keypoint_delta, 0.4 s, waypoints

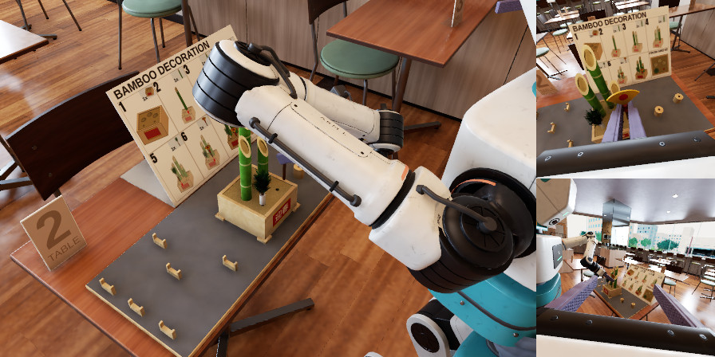R 531 380 919, -98 7 -19, -19 2 98, 128. L 39 595 728, -58 62 53, 67 0 74, 11. Base. Camera 1464, 0 67 74, 100 0 0

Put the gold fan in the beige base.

R500499499 L484512488493500492507500508 B500500500
